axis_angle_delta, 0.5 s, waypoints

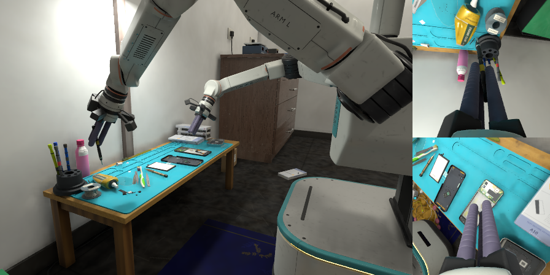R 742 -251 375, 22 54 -81, 97 -21 13, 12. L 790 275 442, 49 11 -86, -34 94 -8, 15. Camera 137 817 652, 43 -87 -24, -89 -45 1

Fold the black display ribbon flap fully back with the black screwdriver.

right position: -0.1 0.1 0.0
left position: -1.4 -10.7 -2.0; rotation: -0.67 0.47 0.57 21.5; gripper: 0.0
